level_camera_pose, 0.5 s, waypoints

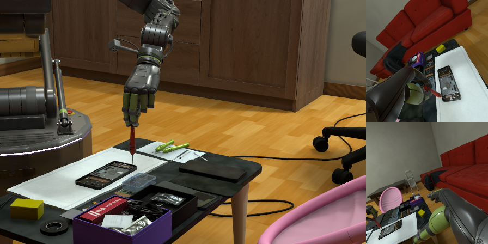R -562 277 1195, 85 50 16, 31 -22 -93, 96, tips 15 -12 123, 21 106 124, 4 106 125, -13 107 122, -28 104 102. L -112 397 1342, -5 100 -8, 21 9 97, 0, tips 13 -41 124, 24 -57 126, 6 -53 125, -11 -43 56, -22 -42 51. Camera 796, 1 28 96, 100 -2 0
R359569549585550516531478407096t500500500i500500500m500500500r500500500l500500500 L472599585495600492521509597000t500500500i500500500m500500500r500500500l500500500

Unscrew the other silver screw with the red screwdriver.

L473600584490599497581510558000t502491497i498508497m500503499
